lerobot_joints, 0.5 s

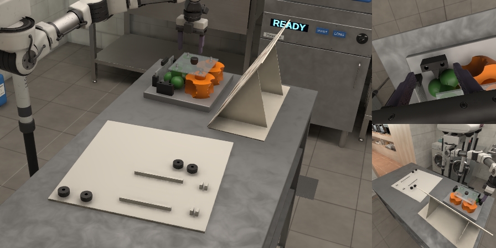R joints -83 100 89 52 83 97 -59, 607 560 988, 0 0 -100, 100 -1 0, 71. Torso joints 621. Base. Camera 1216 -1181 1760, -28 81 -52, 93 36 5
{"j1.pos": -83.1, "j2.pos": 99.9, "j3.pos": 89.1, "j4.pos": 52.1, "j5.pos": 82.9, "j6.pos": 96.9, "j7.pos": -59.2, "grip.pos": 65, "t1.pos": 621.2, "forward.pos": 0.0, "left.pos": 0.0, "turn_left.pos": 0.0}

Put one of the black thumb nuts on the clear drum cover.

{"j1.pos": -84.1, "j2.pos": 105.5, "j3.pos": 84.6, "j4.pos": 63.8, "j5.pos": 78.1, "j6.pos": 101.7, "j7.pos": -62.6, "grip.pos": 62, "t1.pos": 621.1, "forward.pos": 0.1, "left.pos": 0.0, "turn_left.pos": 0.0}
